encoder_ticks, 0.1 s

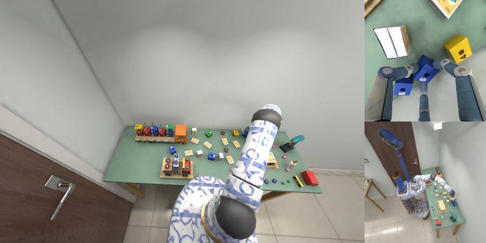R joints 25 64 -18 66 35 49 -81, 595 -313 36, 19 8 -98, 88 43 20, 39, tips 0 -24 144, 27 10 145, -28 12 146. Torso joints 577. Base. Camera 18 156 799, 66 4 -75, 6 -100 0
2332,2779,1847,2799,2442,2607,1128,39,0,-24,144,27,10,145,-28,12,146,577,0,0,2048

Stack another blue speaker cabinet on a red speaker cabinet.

2331,2780,1847,2798,2442,2607,1128,23,0,-19,142,10,6,139,-11,7,140,577,0,0,2048
